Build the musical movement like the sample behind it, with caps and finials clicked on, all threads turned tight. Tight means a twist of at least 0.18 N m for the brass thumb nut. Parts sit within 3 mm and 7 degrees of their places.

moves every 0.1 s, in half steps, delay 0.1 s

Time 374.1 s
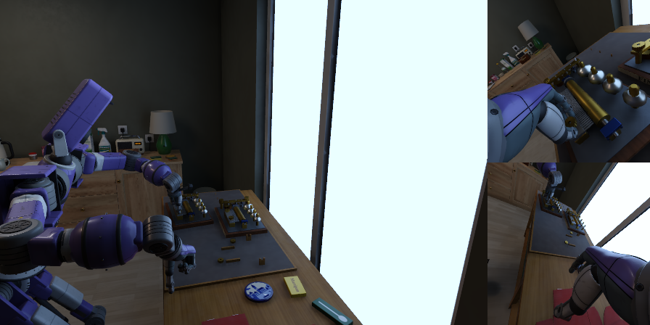C515 R452636436500600500533500595047t515504624i515589626m507543574r490540566e375588400 L415667620503600500511500401017t515470624i524437625m506437625r490460561e355602630

L502500501504604500500t501480493i499509497m500510496
L502500501502604501500t501479493r500499497
L500500500502604501500e415476527
L500500500503602499500r500499498
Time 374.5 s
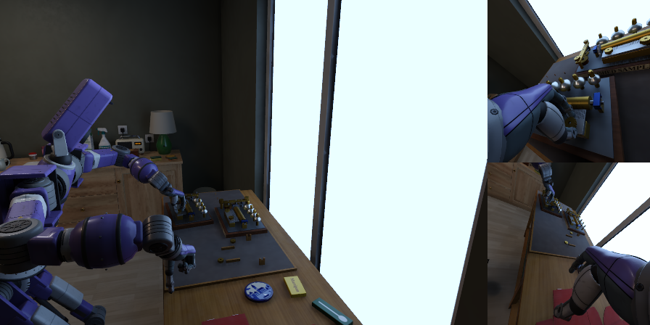C515 R452636436500600500532500595047t515504624i515589626m507543574r490540566e375588400 L415667620502600500437502422017t515470624i524438625m506438625r490459558e338598638

L500500500503602499500
L500500500503600499500
L500500500501584498500r500499499e472480504
L500500500501568498500
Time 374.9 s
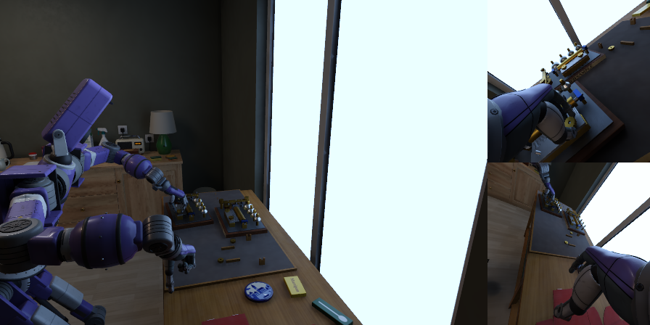C515 R452636436500600500533500595047t515504624i515589626m507543574r490540566e375588400 L415667620503600501401503486017t514469624i524437625m506437625r490459557e324594641

L501500498502560501500
L502500501502560501500
L502500501503560499500t501482494i498508498r500499500
L500500500503558499500t501480493i498509497
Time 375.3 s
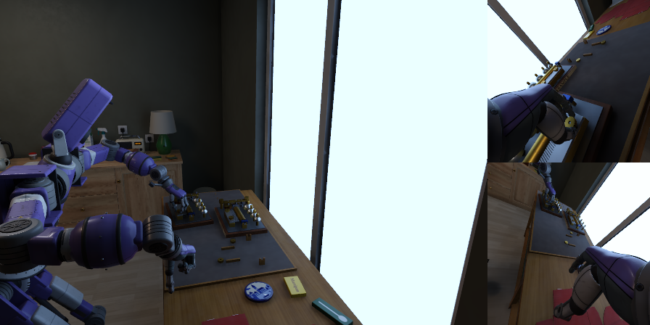C515 R452636436500600500533500595047t515504624i515589626m507543574r490540566e375588400 L415667620503600500405502531017t515469624i524437625m506437625r490458556e323591641

L503500499502560501500
L503500499502574501500e536526493
L501500498503588499500
L501500498503598499500
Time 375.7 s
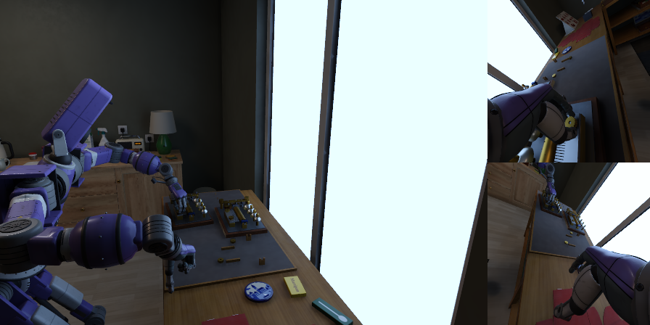C515 R452636436501600500533500595047t515504624i515589626m507543574r490540566e375588400 L415667620503600501432502573017t515469624i524437625m506437625r490457556e329594640

L501500498504604502500
L501500498504606502500e600510465
L501500498504604502500
L501500498505608503500
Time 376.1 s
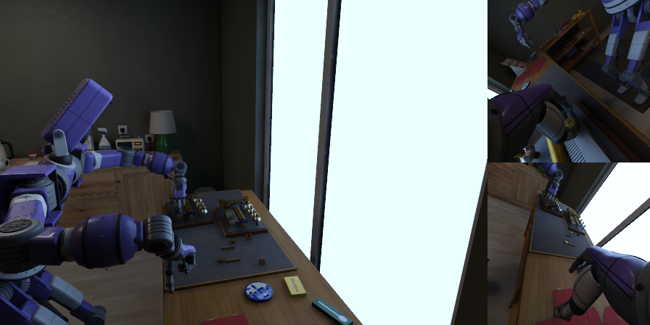C515 R452636436500600500533500595047t515504624i515589626m507543574r490540566e375588400 L415667620504600500502500600017t515469624i524437625m506438625r490457556e346599635

L499500497505606503500e589496446
L499500497505604503500
L498500499505606503500t498479493
L498500499505576503500
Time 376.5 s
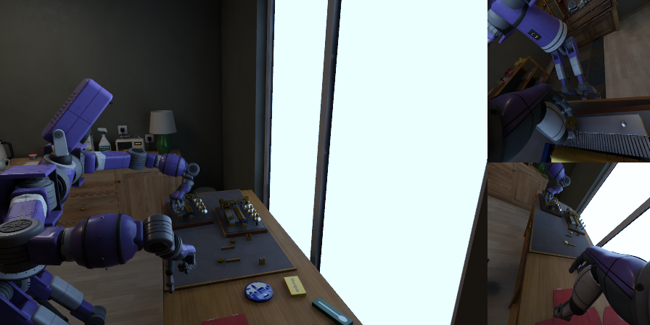C515 R452636436500600500533500595047t515504624i515589626m507543574r490540566e375588400 L416667620505600499572497570017t518470624i524437625m506439625r490457556e364599624

L497500501504532502500t495479493m500508497
hold
L499500502t493479493
hold
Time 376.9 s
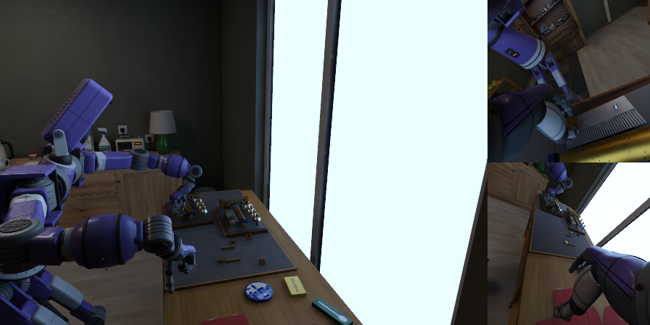C515 R452636436500600500533500595047t515504624i515589626m507543574r490540566e375588400 L416667620504600500586497551017t519469624i524436625m506439625r490457556e368599621

L497500501502502501500t493482494i499509497m500507497
Lt496492498i499504499m500503499
Lt501500500i500499500m500499500
Lt500501500
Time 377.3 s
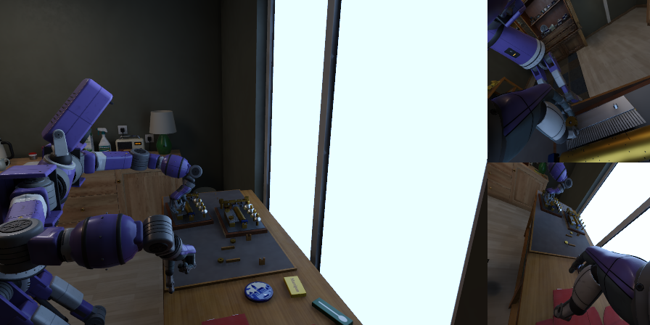C515 R452636436500600500533500595047t515504624i515589626m507543574r490540566e375588400 L415667620504600500586497551018t519470625i524436625m506439625r490457556e369599621

L499500502t500501500i500498500m500498500
Lt499502500i500498500m500498500
Lt499503500i500496500m500496500
Lt498507499i500493500m500490499r500502504
Lt497506499i500495500r500501505
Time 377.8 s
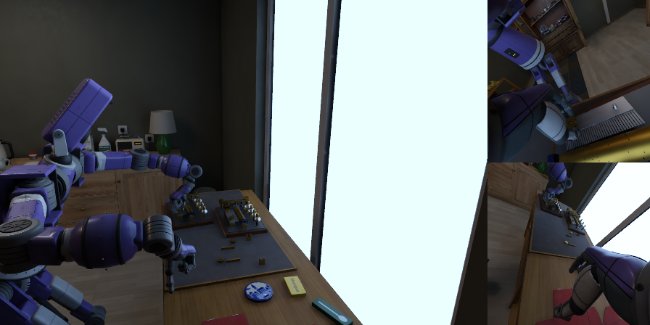C515 R452636436500600500533500595047t515504624i515589626m507543574r490540566e375588400 L415667620504600500586497551024t519473625i524433625m506435625r490457556e369599621

Lt497504500m500495500r500501505
Lr500501505
Lr500501505
Lt499500500r500501504
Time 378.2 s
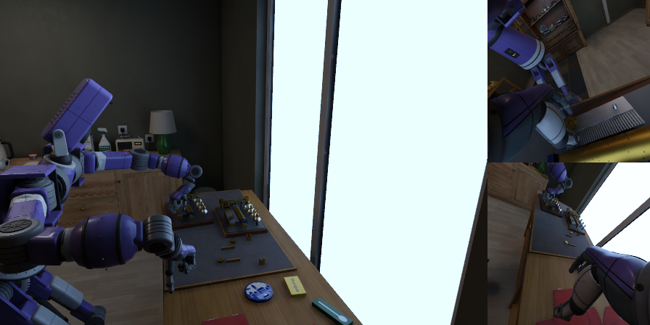C515 R452636436500600500533500595047t515504624i515589626m507543574r490540566e375588400 L415667620504600500586497551036t516479624i524428625m506427625r490458562e369599621

hold
hold
L500492500
L500480500e500484504
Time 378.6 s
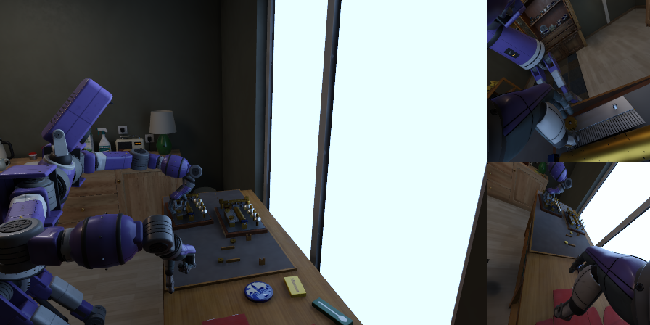C515 R452636436500600500533500595047t515504624i515589626m507543574r490540566e375588400 L415667620504600500586497550036t515479625i524428625m506427625r490459566e369599621

L500472500e497478505
L500466500
L500468500
L500474500
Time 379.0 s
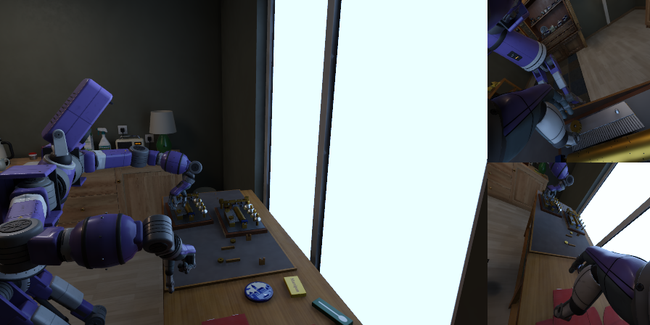C515 R452636436500600500533500595047t515504624i515589626m507543574r490540566e375588400 L415660620504600500586497550036t515479625i524428625m506427625r490459566e368595622

L500484500
hold
hold
hold
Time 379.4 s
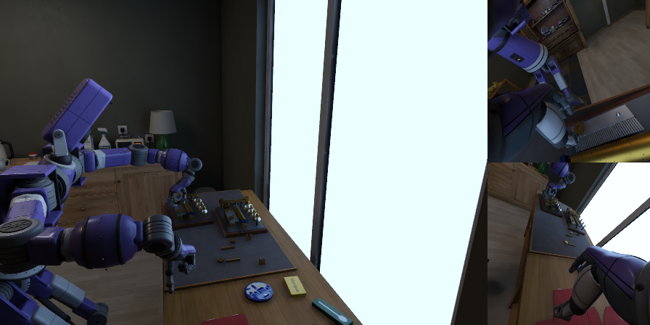C515 R452636436500600500533500595047t515504624i515589626m507543574r490540566e375588400 L415657620504600500586497551036t515479625i524428625m506427625r490459566e367593623

B502501500
B508506501
B519514501
B529522502
B537528502
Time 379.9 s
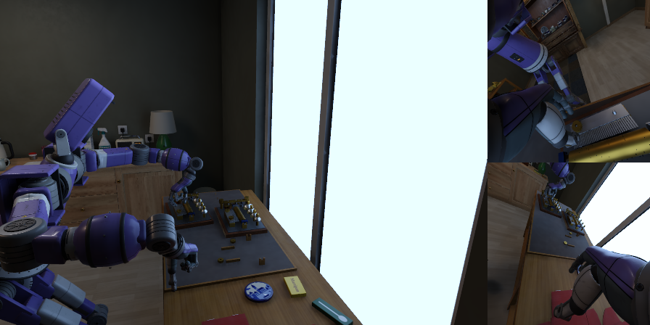C515 R454636439501600500532500595047t515504624i515589626m507543574r490540566e378588403 L417657623504600501586496551036t515479625i524428625m506427625r490459566e370593626

B539529502
B537528502
B530523502
B520515501
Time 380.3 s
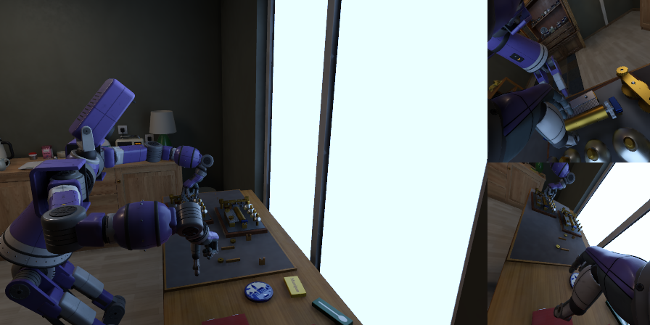C515 R468636457500600500532500595047t515504624i515589626m507543574r490540566e391588419 L430658640504600500586497551036t515479625i524428625m506427625r490459566e382593642

B509506501
hold
hold
hold
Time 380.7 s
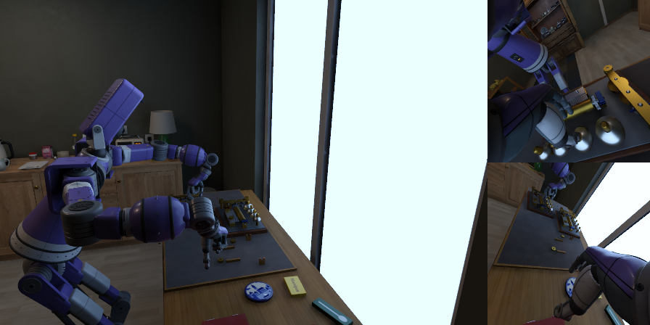C515 R473636462500600500531500595047t515504624i515589626m507543574r490540566e396588425 L434658646503600500586497552036t515479625i524428625m506427625r490459566e386593648

hold
hold
hold
hold
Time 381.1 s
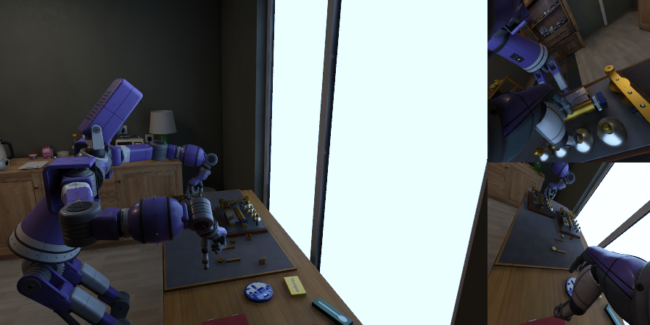C515 R472636462500600500531500595047t515504624i515589626m507543574r490540566e396588425 L434658646504600500586497552036t515479625i524428625m506427625r490459566e386593648

L502494496500498500500
L507488490500492500500t500502500i500498500m500498500
L518484475500482500500
L529484456500470500500
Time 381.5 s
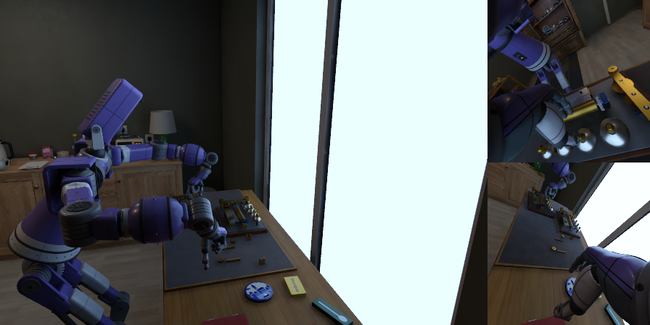C515 R472636462500600500531500595047t515504624i515589626m507543574r490540566e396588425 L435656644504600501583497555038t515480625i524427625m506427625r490459566e386593648

L543488436499456502500i500499500
L553492423499444502500
L560496413500438500500e519502482
L559500410498436499500e515500487
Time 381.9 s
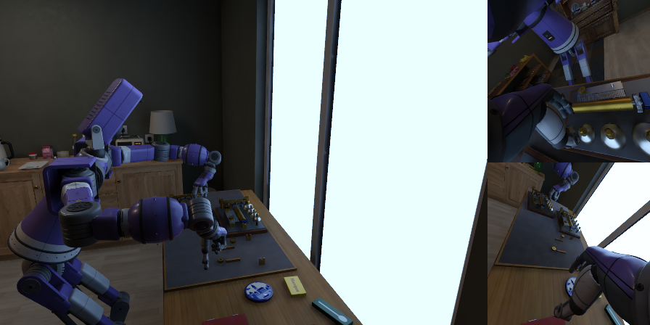C515 R472636462500600500531500595047t515504624i515589626m507543574r490540566e396588425 L445653629502600502558497581040t515481624i524426625m506425625r490459566e390594644

L560506409498436499500e513504486
L561510411498436499500e510508487
L562516409498434499500e512510488
L562522409498436499500e511510485
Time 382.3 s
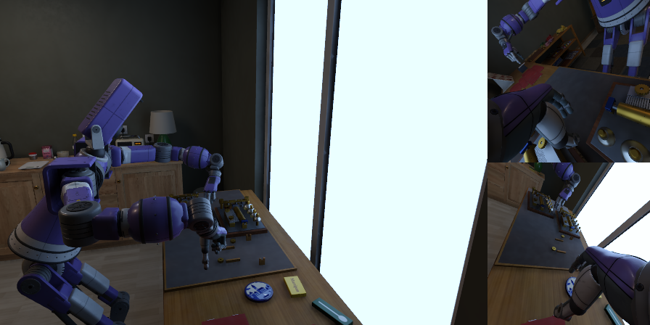C515 R472636462500600500531500595047t515504624i515589626m507543574r490540566e396588425 L458655610501600502514498599040t515481624i524426625m506425625r490459566e394594640

L559524410498436499500e516508481
L557526414498438499500e517506477
L561530411497438497500e523504469
L560534413499438497500e527500462
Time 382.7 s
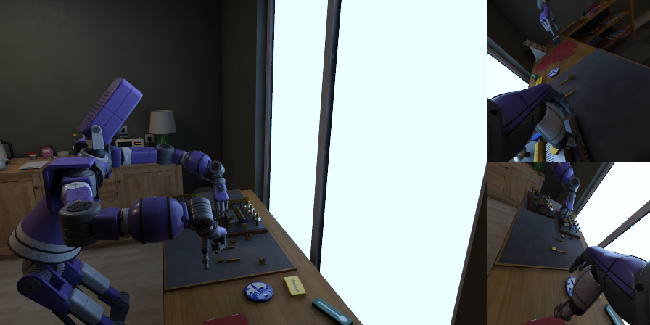C515 R472636462500600500531500595047t515504624i515589626m507543574r490540566e396588425 L471660590499600501467498594040t515481624i524426625m506425625r490459566e398596635

L556534416499438497500e533494452
L552540421499442497500e537492440
L545538435500454496500
L535538448500464496500
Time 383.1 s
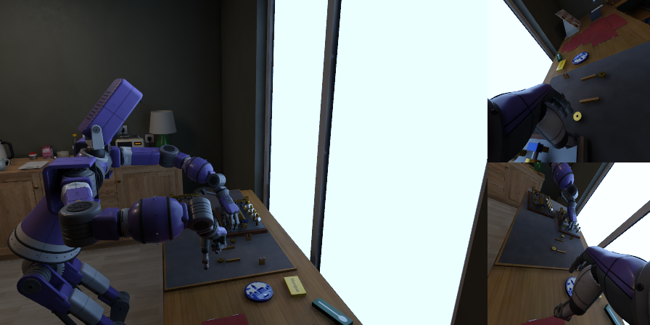C515 R472636462501600500531500595047t515504624i515589626m507543574r490540566e396588425 L483668572499600500430499571040t515481624i524426625m506425625r490459566e405595624

L522530471501478498500
L511520485501490498500
L503510497501496498500
L500504500
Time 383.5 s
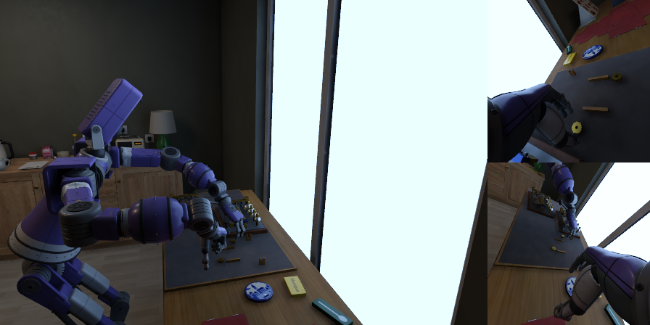C515 R472636462500600500531500595047t515504624i515589626m507543574r490540566e396588425 L487674567500600500420500560040t515481624i524426625m506425625r490459566e409596615

hold
hold
hold
L500508500
L500516500
